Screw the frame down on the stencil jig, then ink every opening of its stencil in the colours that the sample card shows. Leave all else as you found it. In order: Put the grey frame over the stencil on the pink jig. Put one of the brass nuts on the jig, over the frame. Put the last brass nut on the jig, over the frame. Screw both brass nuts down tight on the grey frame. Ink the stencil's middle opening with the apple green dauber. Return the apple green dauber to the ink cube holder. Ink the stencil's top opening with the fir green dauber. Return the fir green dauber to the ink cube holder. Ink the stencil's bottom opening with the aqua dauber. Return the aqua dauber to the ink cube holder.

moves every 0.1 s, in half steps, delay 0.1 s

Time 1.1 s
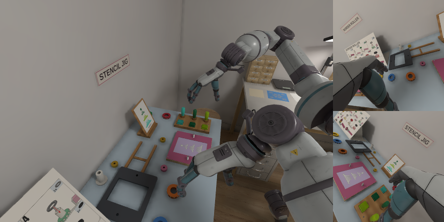C535 R555608439499600501401499487119t521486652i530630654m506630655e671550514 L534609318500600500599500513119t522514652i530370654m506370654e601587218

hold
R500496500 L500496500
R500488500e499498503 L500488500e497512506
R500478500e498492505 L502476499e494516510
R500468500e498484508 L503468501e495508512
R503460501e498476505 L501460502e496496514
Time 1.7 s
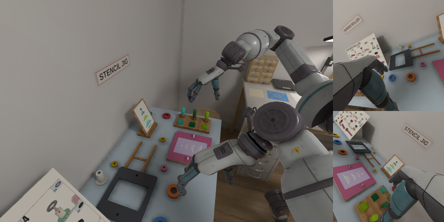C535 R555606439499600500401499487119t521486652i530630654m506630655e671549515 L534606318500600500599500513119t522514652i530370654m506370654e600589219

R503450501e498472505 L501450502e495490516
R500450500e498470505 L500450500498500501500e497484515
R500452500e497468504 L500452500e500480512
R500458500500500500500e499466503 L500458500e501478511
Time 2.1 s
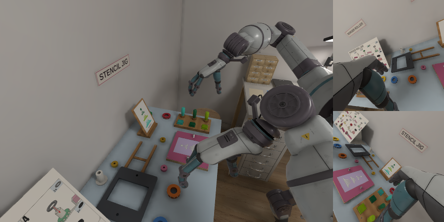C535 R555596439499600500401499487119t521486652i530630654m506630655e670544516 L534596318499600500599501513119t522514652i530370654m506370654e599587222

R500458500e499466503 L500458500500500500500e500476509
R500460500e499468503 L498458501e502474508
R500462500e497468504 L500462500e502474508
R498456501e499464503 L500456500e502472508
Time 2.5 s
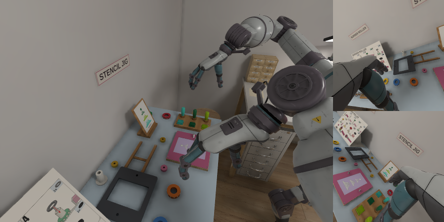C535 R555587439499600500401499487119t521486652i530630654m506630655e670537516 L534587318499600500599501513119t522514652i530370654m506370654e599582224

R498454501e498464501 L500456500e502470508
R500458500e498466501 L500458500e500472509
R502462499e499466503 L500462500e502474508
R499458498e501462502 L498456501e502470508
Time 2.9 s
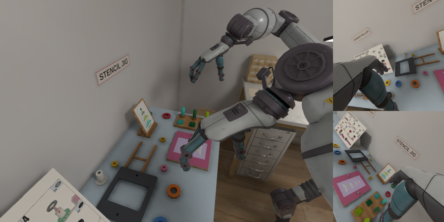C535 R555578439499600500401499487119t521486652i530630654m506630655e670529517 L534579318499600500599501513119t522514652i530370654m506370654e600576226

R500456500e501462502 L500456500e502468508
R500456500e501462502 L500456500e502470508
R500456500e501460502 L500458500e504470507
R500454500e503456501 L500454500e502468508
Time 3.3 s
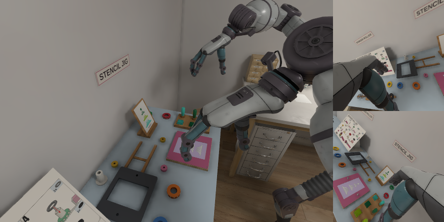C535 R555569439499600500401499487119t521486652i530630654m506630655e669522517 L534569318499600500599501513119t522514652i530370654m506370654e600570228

R500458500e503460501 L500458500e504468507
R500460500501500502500e503462501 L500460500e504470507
R500462500e503460501 L500460500e505470509
R500460500e503456501 L500460500e505470509
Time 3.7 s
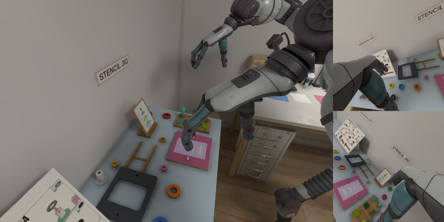C535 R555561439499600501401499487119t521486652i530630654m506630655e670513517 L534561318499600500599501513119t522514652i530370654m506370654e601563229

R500460500e500454500 L500460500e508470509
R500458500e502452499 L500460500e509472511
R500460500e502450499 L500462500e509472511
R500472500499500498500e500452500 L500474500e510480510
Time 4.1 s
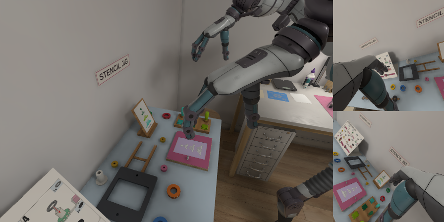C535 R555552439498600501401498487119t521486652i530630654m506630655e670503517 L534552318499600500599501513119t522514652i530370654m506370654e602557232

R498484501e497464499 L498484501e510492510
L498496501e505508513
R497504499 L498506501e499516510
R497502499500500500500
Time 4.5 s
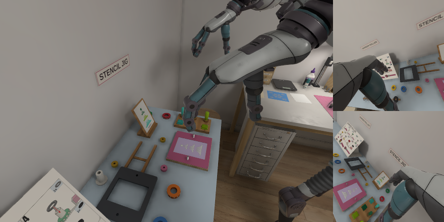C535 R555548439499600501401499487119t521486652i530630654m506630655e670495517 L534548318499600500599501513119t522514652i530370654m506370654e604555234

L499496498500500500500
hold
hold
Li499500500m500502500
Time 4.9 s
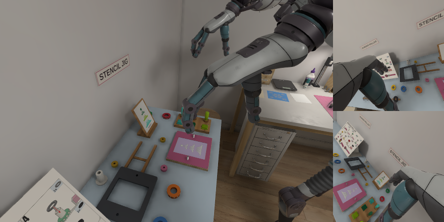C535 R554549439499600501401499487119t521486652i530630654m506630655e669496516 L533549318500600500599500513119t522514652i530370654m506370654e603556234

Li497500500m500524498
Li495500500m500553482
Li494500499m502566454
Li495500499m503547449
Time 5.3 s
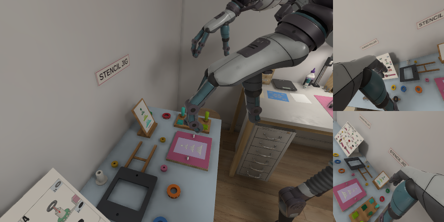C535 R554549439499600501401499487119t521486652i530630654m506630655e669496516 L534549318499600500599501513108t522514652i527370653m506399650e603556234

Lm502520465
Lm501505486
Lm500502492
Lm500500494
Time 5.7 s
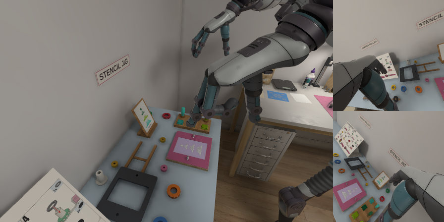C535 R554548439499600501401499487119t521486652i530630654m506630655e669496516 L534549318499600500599501513083t522514652i522376654m508445599e603556234

hold
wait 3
Ri501500500m501500500
Ri503500500m502500500
Ri503500500m503500500
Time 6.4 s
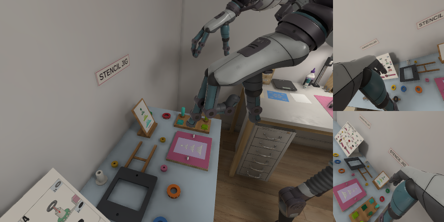C535 R554548439499600501401499487119t521486652i530629654m506630655e669496516 L534549318499600500599501513083t522514652i522376654m508445593e603556234

hold
hold
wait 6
B501502497
B504508490
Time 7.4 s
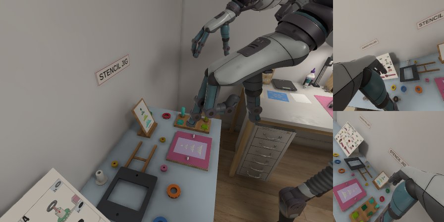C535 R554548439499600501401499487119t521486652i533629654m509630655e669496516 L534549318499600500599501513083t522514652i522376654m508445593e603556234

L500500500 B508515481
B513522473
B516528467
B519532461
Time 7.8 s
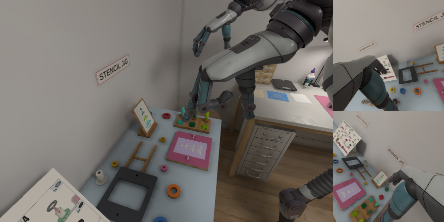C535 R557548441499600500400499492119t521486652i533629654m509630655e675496513 L530549322499600500600501508083t522514652i522376654m508445593e596556234

B520534458
B520535456
B519534458
B518531461
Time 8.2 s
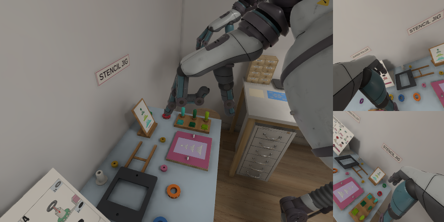C535 R561548443499600501400499503119t521486652i533629654m509630655e687496501 L521549328499600500600501497083t522514652i522376654m508445593e576556234

B516527466
B513522473
B509516481
B504508490
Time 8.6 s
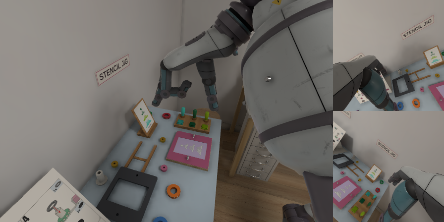C535 R565548445499600501401499514119t521486652i533629654m509630655e696496490 L513549334500600500599500487083t522514652i522376654m508445593e559556235

hold
hold
hold
hold
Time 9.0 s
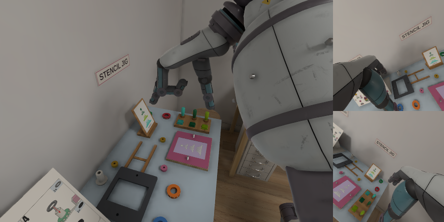C535 R566548446499600501401499515119t521486652i533629654m509630655e698496488 L513549336499600500599501485083t522514652i522376654m508445593e556556236

hold
hold
hold
R503500501
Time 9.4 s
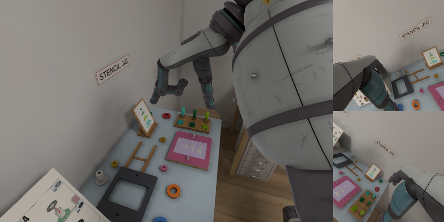C535 R566548446499600501401499515119t521486652i533629654m509630655e698496488 L512549336499600500599501485083t522514652i522376654m508445593e556556236

hold
hold
hold
hold
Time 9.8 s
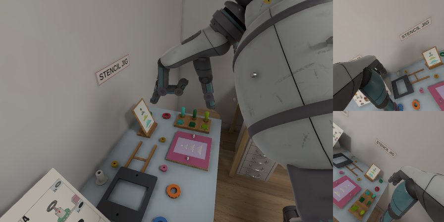C535 R566548446499600501401499515119t521486652i533629654m509630655e698496488 L513549336499600500599501485083t522514652i522376654m508445593e556556236

hold
hold
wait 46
R501500502
R500502504
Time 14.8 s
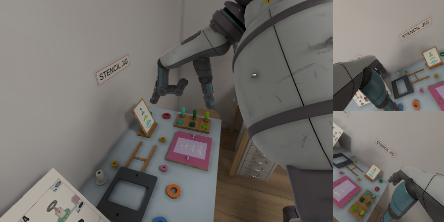C535 R566548446499600501401499515119t521486652i533629654m509630655e698496488 L513549336499600500599501485083t522514652i522376654m508445593e556556236

R499506510498502501500
R499508514497504502500
R499512519497506502500
R501516522496506500500
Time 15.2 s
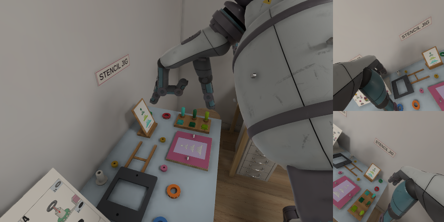C535 R566549447499600500401499517119t521486652i533629654m509630655e699498489 L513549336499600500599501485083t522514652i522376654m508445593e556556236

R500520525496506500500
R499524528494508501500
R498526529494508501500
R496530530494508501500
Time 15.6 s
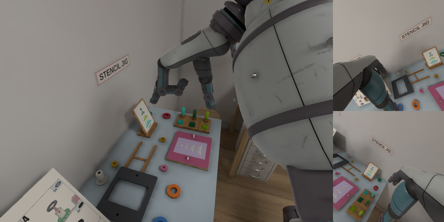C535 R566553452498600496402499521119t521486652i533629654m509630655e700505491 L513549336499600500599501485083t522514652i522376654m508445593e556556236

R493536529494508501500e505540509
R491542525492510502500e501554511
R488546523492508502500e497560511
R486548519491508500500e490564510
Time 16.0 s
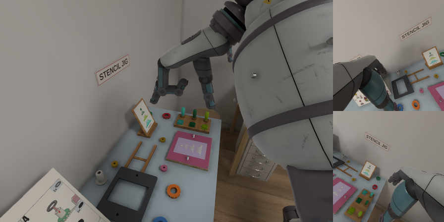C535 R565560458496599490404499527119t521486652i533629654m509630655e701515493 L513549336499600500599501485083t522514652i522376654m508445593e556556236

R483554514491508500500e484564509
R476556506493506499500e483568510
R472558499493504499500e473568508
R468562493493504499500e467570507
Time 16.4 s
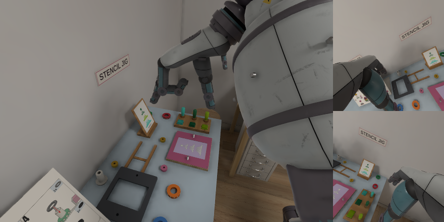C535 R561570461495599484405500532119t521486652i533629654m509630655e699528495 L513549336499600500599501485083t522514652i522376654m508445593e556556236

R464558486493502499500e461562504
R461562476493500499500
R454562466495500498500e444564499
R450560459496498497500e438562496
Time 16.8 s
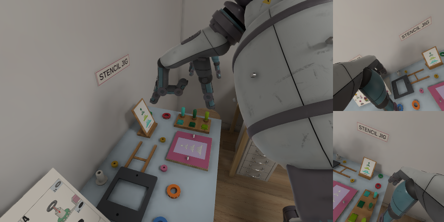C535 R554583458495598479406503534119t521486652i533629654m509630655e691541496 L513549336500600500599500485083t522514652i522376654m508445593e556556236

R449552453497496499500e437548494
R448552449499496498500e433544491
R447546442500494500500e430536489
R447540438502494499500e426532486
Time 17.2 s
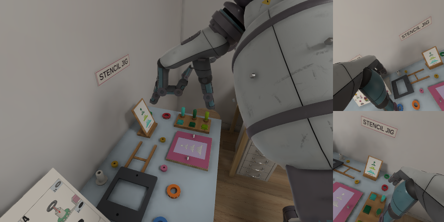C535 R543594449498597476405506532119t521486652i533629654m509630655e678552495 L513549336500600500599500485083t522514652i522376654m508445593e556556236

R449538437503492498500e426522486
R448534435504492500500e424520483
R449526437507492501500e426510482
R452524435507492501500e425506480
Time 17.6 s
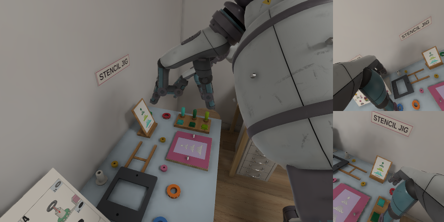C535 R532602437500597478404506527119t521486652i533629654m509630655e662558492 L513549336499600500599501485083t522514652i522376654m508445593e556556236

R455518436509490500500e430498482
R459518438509492500500e431496479
R460510445510492501500e435490479
R464510449510492501500e440488479
